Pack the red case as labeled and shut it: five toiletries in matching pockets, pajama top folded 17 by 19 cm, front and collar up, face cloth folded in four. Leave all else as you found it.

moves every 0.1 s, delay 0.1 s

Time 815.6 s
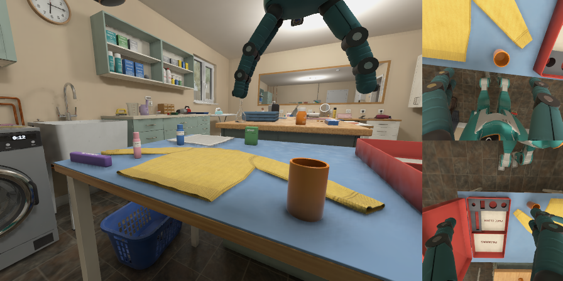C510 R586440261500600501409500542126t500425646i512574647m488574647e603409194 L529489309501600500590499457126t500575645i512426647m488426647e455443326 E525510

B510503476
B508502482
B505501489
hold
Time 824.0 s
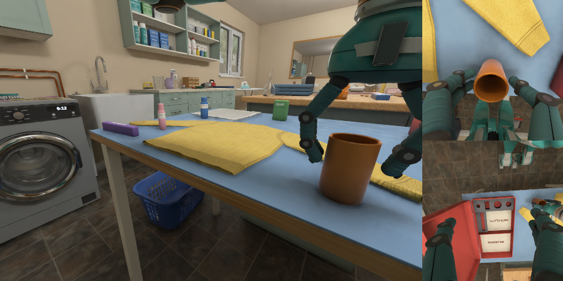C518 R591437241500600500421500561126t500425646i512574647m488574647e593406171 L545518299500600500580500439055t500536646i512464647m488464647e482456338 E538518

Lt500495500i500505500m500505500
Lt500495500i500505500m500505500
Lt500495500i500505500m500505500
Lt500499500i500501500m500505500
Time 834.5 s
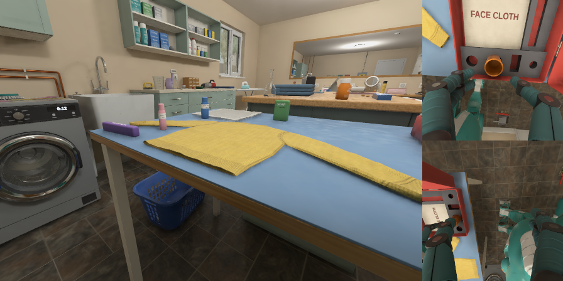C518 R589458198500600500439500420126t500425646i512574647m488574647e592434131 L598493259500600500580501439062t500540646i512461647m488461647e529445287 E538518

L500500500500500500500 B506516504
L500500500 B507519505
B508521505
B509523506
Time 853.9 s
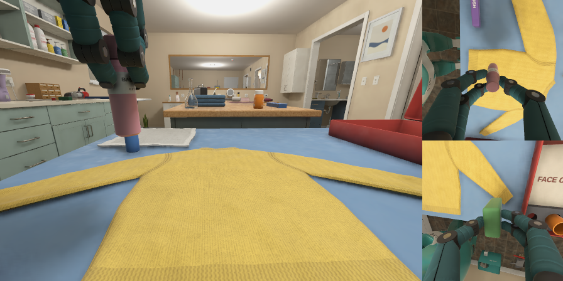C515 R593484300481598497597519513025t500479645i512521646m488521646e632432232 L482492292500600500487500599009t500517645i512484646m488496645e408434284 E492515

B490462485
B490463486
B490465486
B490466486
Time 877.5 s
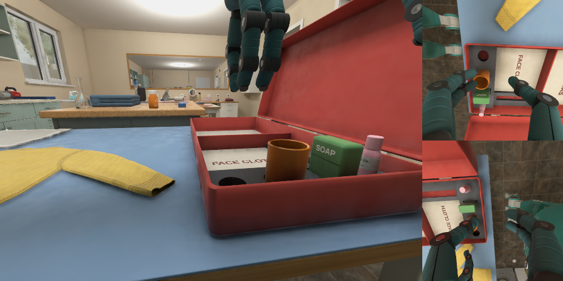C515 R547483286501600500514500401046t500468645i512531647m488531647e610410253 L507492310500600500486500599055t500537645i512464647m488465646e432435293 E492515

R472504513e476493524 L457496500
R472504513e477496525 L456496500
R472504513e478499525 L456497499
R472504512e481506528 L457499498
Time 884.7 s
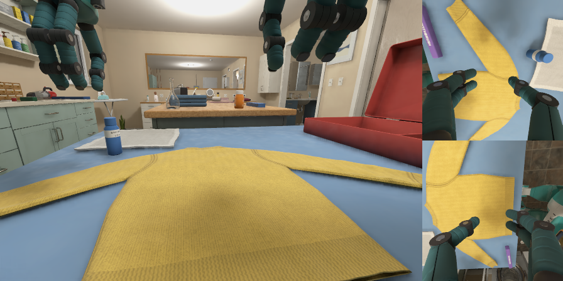C515 R521487296500600500514500401046t500468645i512531647m488531647e595425286 L450492325500600500486500599055t500537645i512464647m488465646e393442277 E492515

L487504530
L487504530
L487504530
L488506529
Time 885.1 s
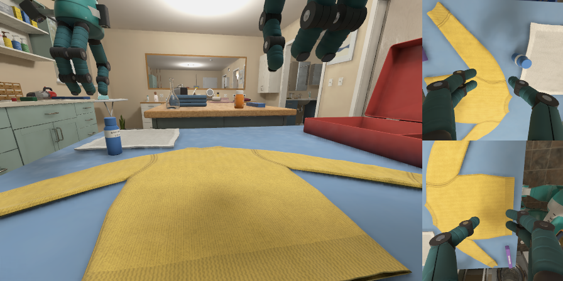C515 R521487296500600500514500401046t500468645i512531647m488531647e595425286 L444494338500600500486500599055t500537645i512464647m488465646e397445281 E492515

L489508528
L490513526
L492517524e512506509
L494517520
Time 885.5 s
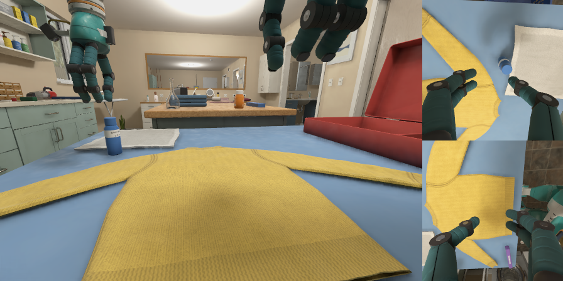C515 R521487296500600500514500401046t500468645i512531647m488531647e595425286 L440499349500600500486500599055t500537645i512464647m488465646e402448286 E492515

L496514515
L498511509
L499506506500500500500
hold
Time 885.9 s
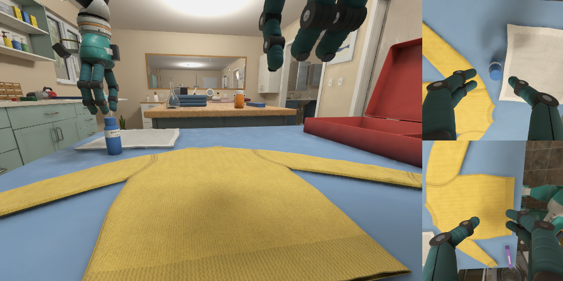C515 R521487296500600500514500401046t500468645i512531647m488531647e595425286 L439504354500600500486500599055t500537645i512464647m488465646e405450288 E492515

hold
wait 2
L500501500t500497500i500504500m500503500
L500503500i500502500m500502500
L500506500i500503500m500503500
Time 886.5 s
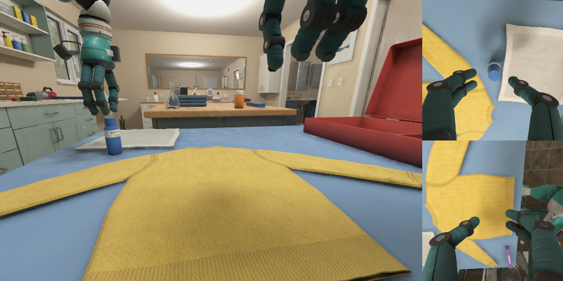C515 R521487296500600500514500401046t500468645i512531647m488531647e595425286 L439504354500600500486500599053t500536645i512465647m488465646e405450288 E492515

L500509501t500497500i500502500
L500512501t500494499i500505499m500505500
L500514501t500498500i500501500m500501500
L501515501t500501500
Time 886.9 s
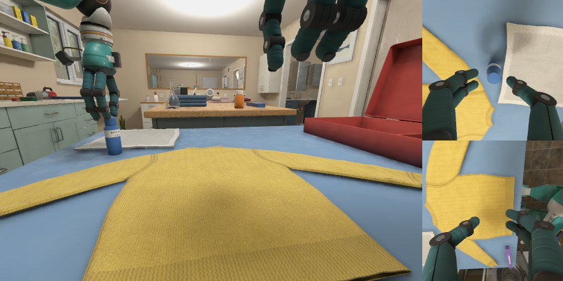C515 R521487296500600500514500401046t500468645i512531647m488531647e595425286 L439508355500600500486500599045t500531645i512469646m488469646e405453288 E492515

L501515500
L501515500
L500514501
L500513501
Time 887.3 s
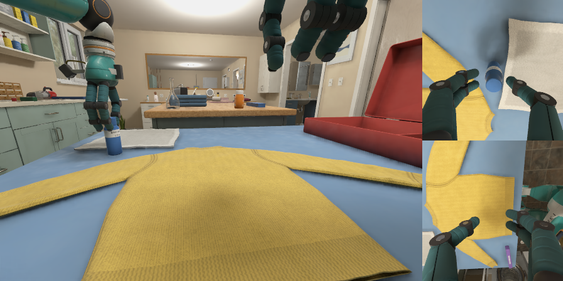C515 R521487296500600500514500401046t500468645i512531647m488531647e595425286 L439515355500600500486500599047t500533645i512468647m488468646e405456289 E492515

L500510501
L500506501
L500503500
L500502500500500501500
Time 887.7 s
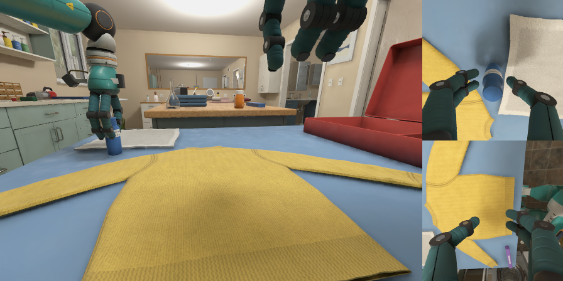C515 R521487296500600500514500401046t500468645i512531647m488531647e595425286 L439518355500600500486500599048t500533645i512468647m488468646e405457289 E492515

hold
hold
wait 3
L501499500
hold
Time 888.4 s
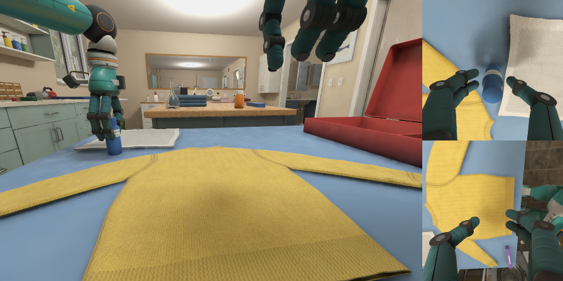C515 R521487296500600500514500401046t500468645i512531647m488531647e595425286 L439519355499600500486500599048t500533645i512468647m488468646e405457289 E492515

hold
hold
Lt500495500i500505500m500505500
hold
Li500505500
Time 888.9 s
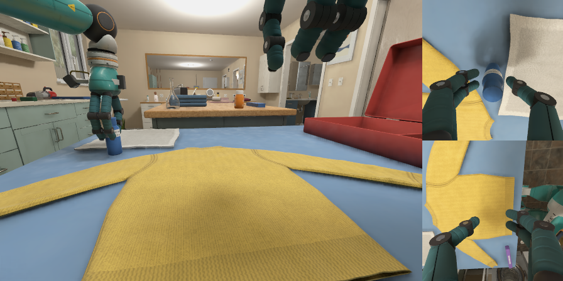C515 R521487296500600500514500401046t500468645i512531647m488531647e595425286 L439519355499600500486500599042t500530645i512471647m488471646e405457289 E492515

Lt500496500i500505500m500504500
Lt500496500i500505500m500504500
Lt500496500i500505500m500504500
Lt500496500i500505500m500504500
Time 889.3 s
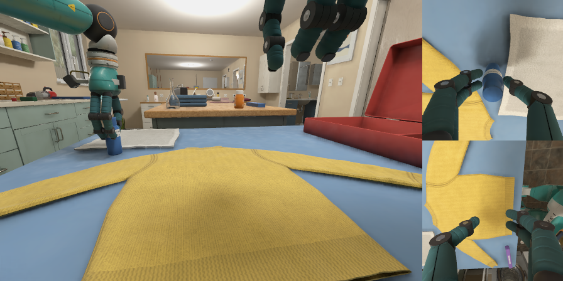C515 R521487296500600500514500401046t500468645i512531647m488531647e595425286 L439519355499600500486500599034t500526645i512476646m488475646e405457289 E492515

Lt500496500i500505500m500504500
Lt500501500i500501500m500504500
Lt500501500m500504500
Li500499500m500504500
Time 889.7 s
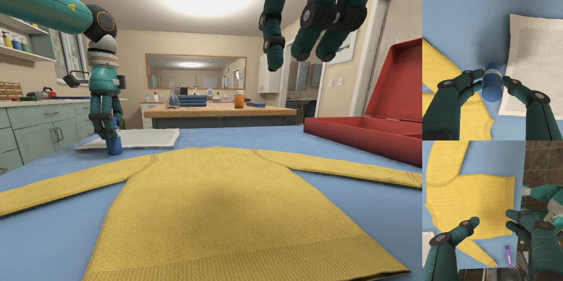C515 R521487296500600500514500401046t500468645i512531647m488531647e595425286 L439519355499600500486500599029t500525646i512478647m488479646e405457289 E492515

Lm500504500
Lt500496499i500503499m500501499
Lt500493498i500506499m500503499
Lt500495499i500504499m500501499
Lm500502499
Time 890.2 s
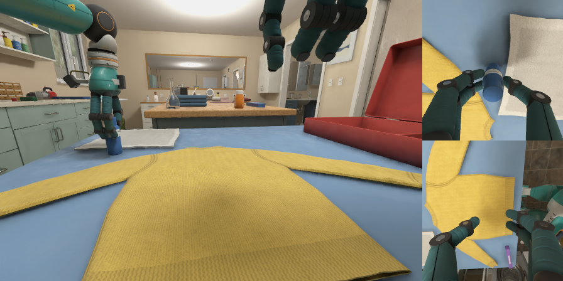C515 R521487296500600500514500401046t500468645i512531647m488531647e595425286 L439519355499600500486500599027t500524645i512479647m488480646e405457289 E492515

Lt500495499i500504499m500503499
Lt500494499m500504499
hold
hold
Li500505499
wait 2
L500498500
L500494500
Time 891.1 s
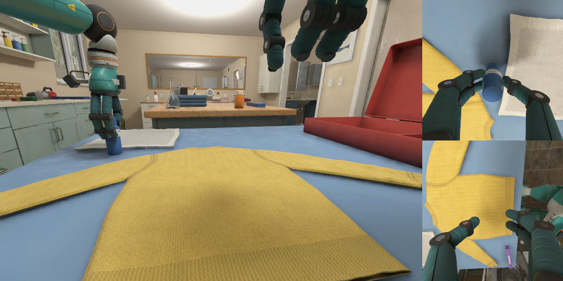C515 R521487296500600500514500401046t500468645i512531647m488531647e595425286 L439518355499600500486500599027t500524646i512479647m488480646e405457289 E492515

L499488500
L499482500
L496478498500500499500
L493477496t500493498i500506498m500505499
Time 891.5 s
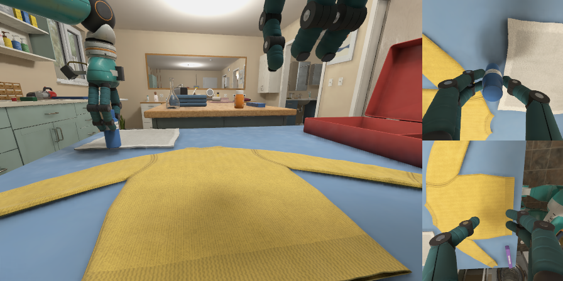C515 R521487296500600500514500401046t500468645i512531647m488531647e595425286 L439511355500600500486500599027t500524646i512479647m488480646e405454288 E492515

L486481493
L480486489t500492497i500507498m500506498
L475490487
L474491486t500491497i500507498m500507498
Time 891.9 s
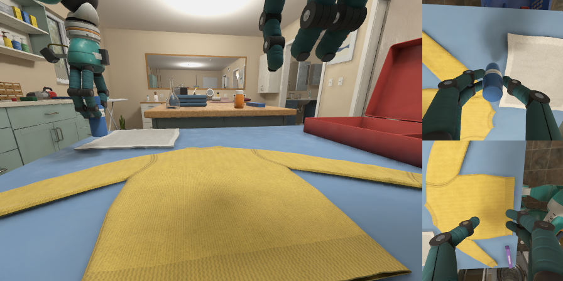C515 R521487296500600500514500401046t500468645i512531647m488531647e595425286 L431505351500600500486500599026t500523645i512480647m488481646e398451284 E492515

L473492486
L473492486
L473493486
L473493486
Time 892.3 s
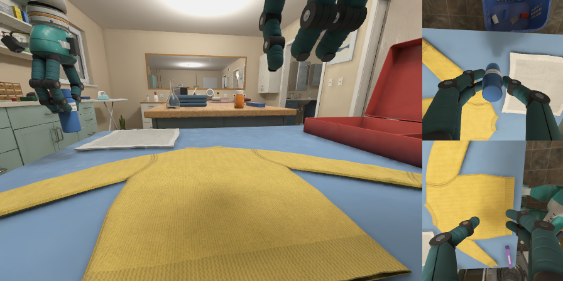C515 R521487296500600500514500401046t500468645i512531647m488531647e595425286 L419501345500600500486500599026t500523645i512480647m488481646e389449276 E492515

L473492486
L473492486
L473492486
L473492486
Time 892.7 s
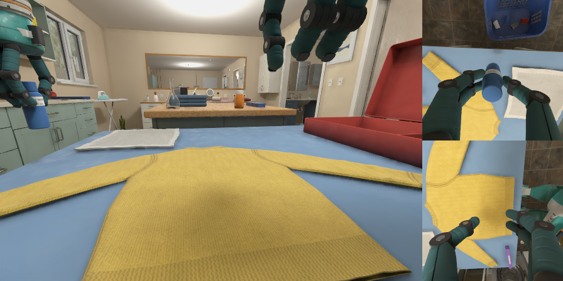C515 R521487296500600500514500401046t500468645i512531647m488531647e595425286 L408499339500600500486500599026t500523645i512480647m488481646e384448270 E492515

L473492486e488494482
L473492485e489494483
L474492485e489495481
L474493486
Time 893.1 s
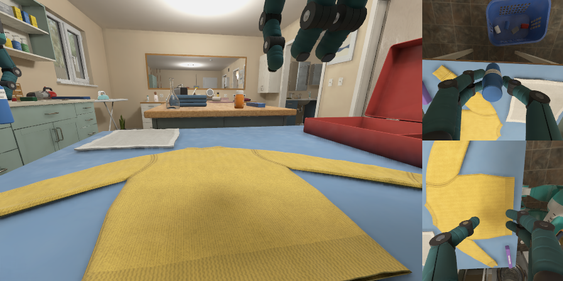C515 R521487296500600500514500401046t500468645i512531647m488531647e595425286 L395495332500600500486500599026t500523645i512480647m488481646e377446260 E492515

L477493489
L482495491
L489497494
L494498496
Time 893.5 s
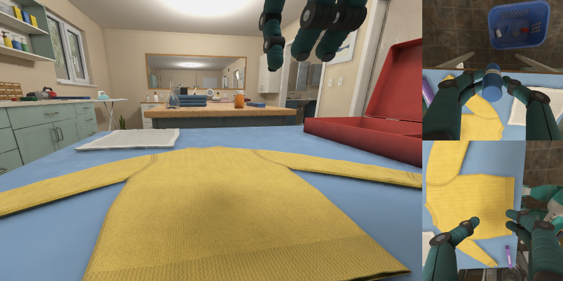C515 R521487296500600500514500401046t500468645i512531647m488531647e595425286 L388493328500600500486500599026t500523645i512480647m488481646e375445256 E492515

L497499498
L499499500
hold
hold
hold
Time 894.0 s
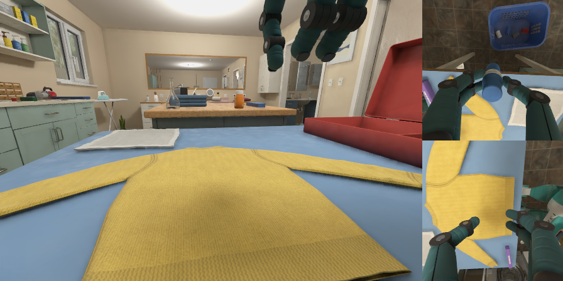C515 R521487296500600500514500401046t500468645i512531647m488531647e595425286 L387492328500600500486500599026t500523645i512480647m488481646e374445255 E492515

hold
R502499501
R504499502501501499500
R506498504502502499500
R507497505502502499500e504494493
R509496506502503499500e505492491
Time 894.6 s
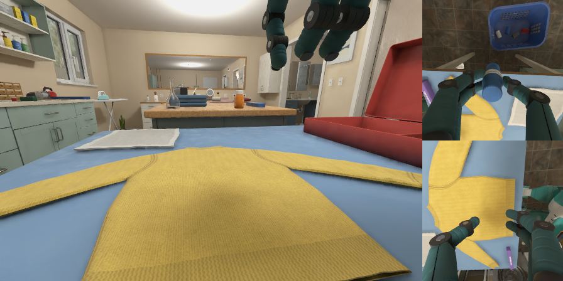C515 R522486298501600502513502401046t500468645i512531647m488531647e596424284 L387492328500600500486500599026t500523645i512480647m488481646e374445255 E492515

R512495506503503498500e506493491
R514494507504504498500e507493490
R515494508504504498500e508493489
R517493509504505498500e509493488
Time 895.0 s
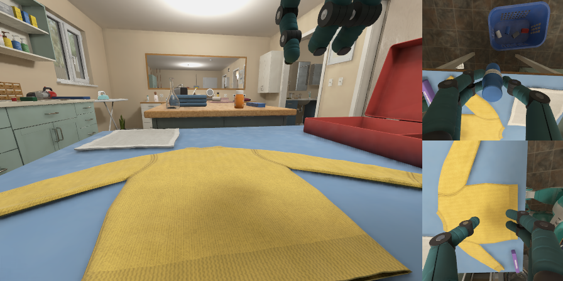C515 R528484301504600506507506400046t500468645i512531647m488531647e599421280 L387492328500600500486500599026t500523645i512480647m488481646e374445255 E492515

R519492509504506498500e510493486
R520491509504506499500e512493484
R522490509504506499500e513495484
R523490508505507499500e513496483
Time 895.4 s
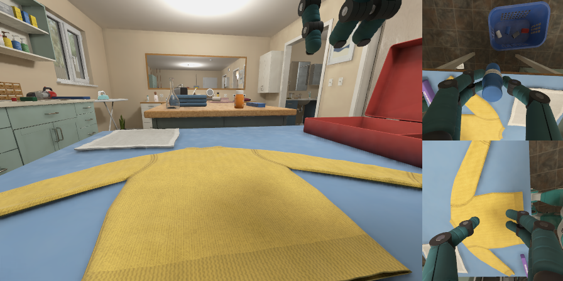C515 R536480305506599512499512401046t500468645i512531647m488531647e604418273 L387492328500600500486500599026t500523645i512480647m488481646e374445255 E492515

R524490507504507499500e514497482
R525490507504507500500e515498482
R525491506504507501500e516500482
R526492505503507502500e517503482
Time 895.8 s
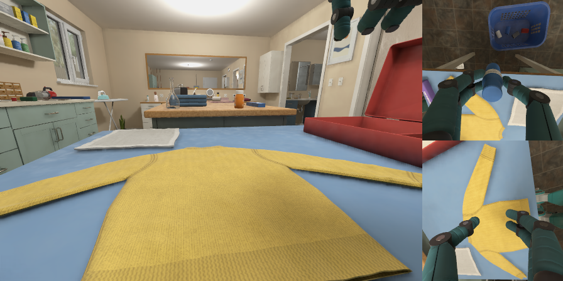C515 R546476308508598517490517402046t500468645i512531647m488531647e609418268 L387492328500600500486500599026t500523645i512480647m488481646e374445255 E492515

R526493504502508502500e517505482
R525494503502507503500e517506483
R523495502502506503500e517509485
R521497502502506504500e517511487
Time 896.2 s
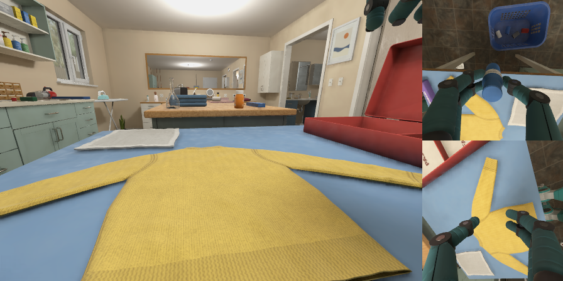C515 R558473310505598520477521405046t500468645i512531647m488531647e619421258 L387492328500600500486500599026t500523645i512480647m488481646e374445255 E492515

R519500502501506505500e516514489
R517501501500504505500e515515490
R515503500499503505500e515517493
R511505500499502506500e514518496
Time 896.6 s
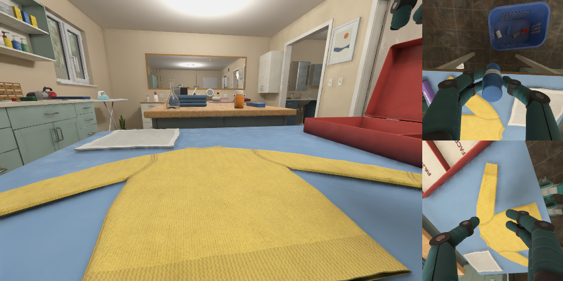C515 R566473311499598520469519407046t500468645i512531647m488531647e626428254 L387492328500600500486500599026t500523645i512480647m488481646e374445255 E492515

R507507500498501506500e512518499
R504508500498500506500e510519502
R500508500497499506500e509519504
R497509500497497506500e507520508
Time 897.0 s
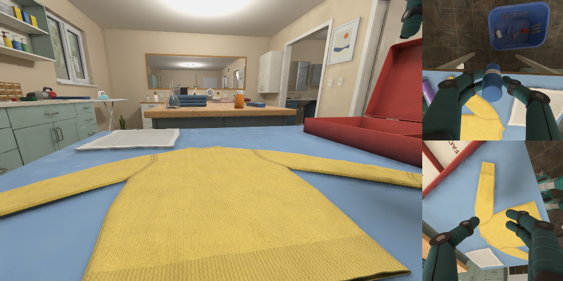C515 R568476311490598518466514407046t500468645i512531647m488531647e631437255 L387492328500600500486500599026t500523645i512480647m488481646e374445255 E492515

R494510500497496505500e505518510
R490509500497495504500e503516512
R488509500497495504500e501515515
R484508499497493504500e499516518
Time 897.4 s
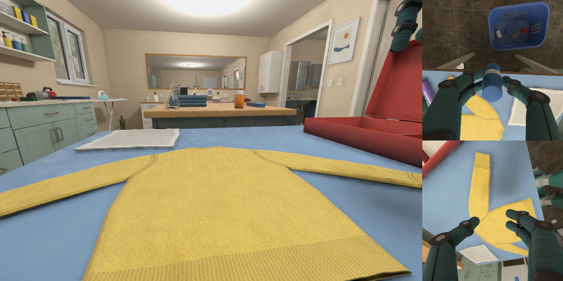C515 R565480311482598513471507405046t500468645i512531647m488531647e633444260 L387492328500600500486500599026t500523645i512480647m488481646e374445255 E492515

R483508499497492502500e497513520
R483506499498492501500e494509520
R482505498498492501500e493506519
R482505497498491500500e492504519
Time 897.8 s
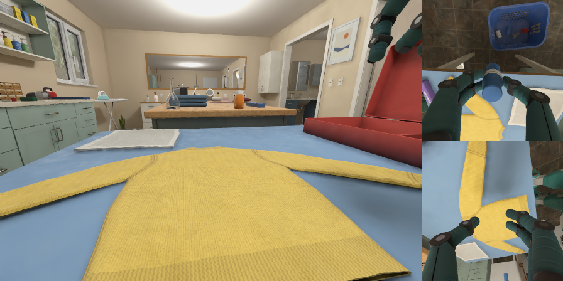C515 R558483310478597506482502402046t500468645i512531647m488531647e630449269 L387492328500600500486500599026t500523645i512480647m488481646e374445255 E492515

R482504497498491499500e491501519
R482504497498491498500e489498519
R483502496499492498500e487496518 Lt500492498i500508498
R484501496500492497500e488496517
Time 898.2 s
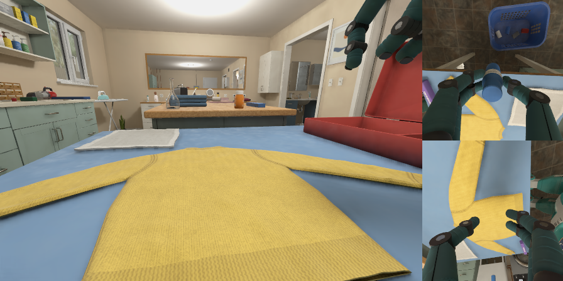C515 R550484308479598500496500400046t500468645i512531647m488531647e626448277 L387492328500600500486500599026t500523645i512480647m488481646e374445255 E492515

R486501496500492496500e488492515
R488501496500492496500e488491513
R489501496500493496500e489491511
R490500496500494496500e488491511
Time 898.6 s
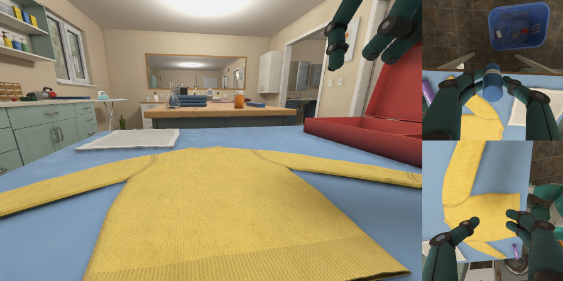C515 R544485307485599498508500400046t500468645i512531647m488531647e620445283 L387493328500600500486500599026t500524645i512480647m488481646e374445255 E492515

R491499496500495496500e489490509
R493500496501495496500e490490507
R494500497501495496500e490492507
R495499498501496496500e490491506
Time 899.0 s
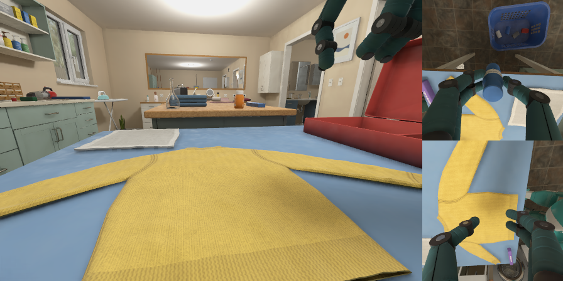C515 R541485305492600498516500401046t500468645i512531647m488531647e616441287 L387493328500600500486500599026t500524645i512480647m488481646e374445255 E492515

R496499498501497496500e493491504
R497499498501497497500e493492503
R498500498501497497500
R498500499501498497500e496494502
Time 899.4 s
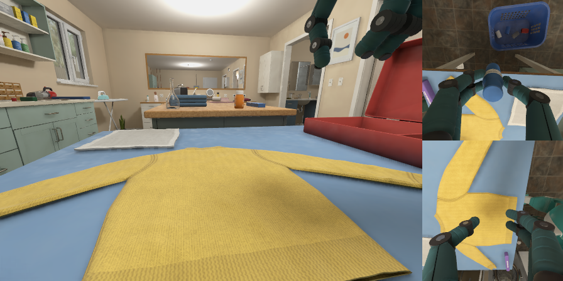C515 R539485304497600499520500402046t500468645i512531647m488531647e613438288 L387492328500600500486500599026t500524645i512480647m488481646e374445255 E492515

hold
R499500499500499499500
R500500499
hold
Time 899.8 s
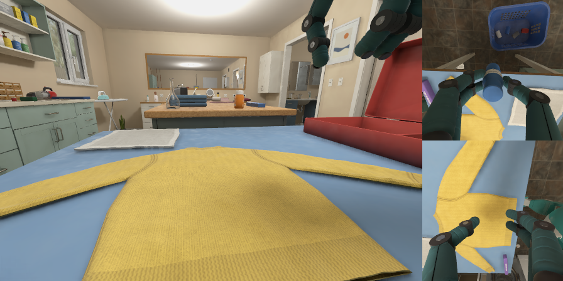C515 R539485304500600500522500402046t500468645i512531647m488531647e612436289 L387492328500600500486500599026t500524645i512480647m488481646e374445255 E492515

hold
R497500500
R493501499
R486502497
R479503496
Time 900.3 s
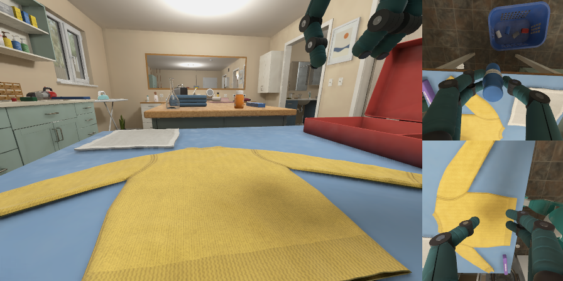C515 R537485303500600500522500403046t500468645i512531647m488531647e609436291 L387492328500600500486500599026t500524645i512480647m488481646e374445255 E492515

R471504495500499500500
R465504494e468492519
R462505494
R462505494500499500500
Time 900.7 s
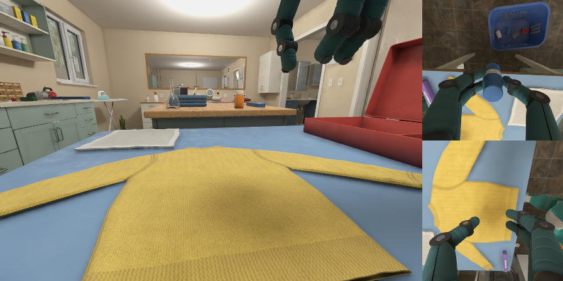C515 R526486301500600500523500403046t500468645i512531647m488531647e600434297 L387492328500600500486500599026t500524645i512480647m488481646e374445255 E492515

R463506493
R463505493
R463505494
R463505494500499501500
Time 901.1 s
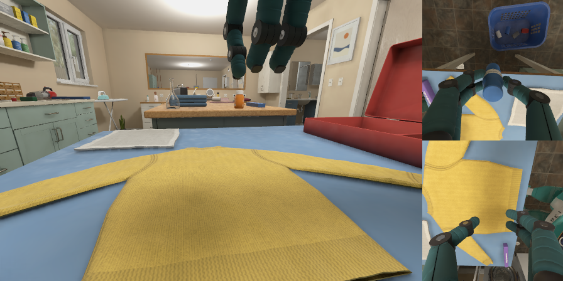C515 R509489299501600500524500403046t500468645i512531647m488531647e583433305 L387492328500600500486500599026t500524645i512480647m488481646e374445255 E492515

R462505493
R462505493e461498505
R463505494501499500500e462496502
R463505494
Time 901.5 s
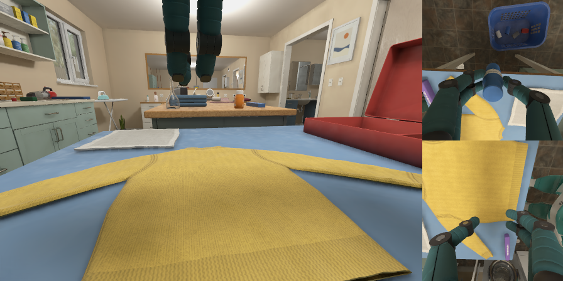C515 R493491296500600499525499403046t500468645i512531647m488531647e566433308 L387492328500600500486500599026t500524645i512480647m488481646e374445255 E492515

R463505493500499501500
R463506492500499501500
R465507491
R466508489500499500500
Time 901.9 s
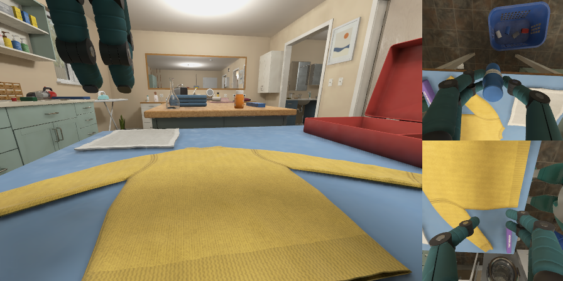C515 R475493292500600500527500404046t500468645i512531647m488531647e546433308 L387492328500600500486500599026t500524645i512480647m488481646e374445255 E492515

R468509486
R469510483
R471512481
R473513479
